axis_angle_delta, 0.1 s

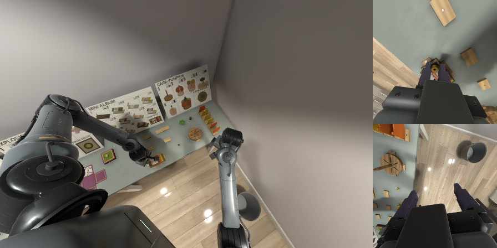R 463 5 226, 0 0 -100, 0 -100 0, 94. L 176 341 42, 0 0 -100, 95 31 0, 22. Base. Camera 209 38 924, 35 27 -90, 62 -79 0

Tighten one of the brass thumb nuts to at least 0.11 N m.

right position: 0.0 0.0 0.0
left position: 0.0 0.0 0.0; rotation: 0.00 0.00 1.00 27.3
base: 0.0 0.0 0.0
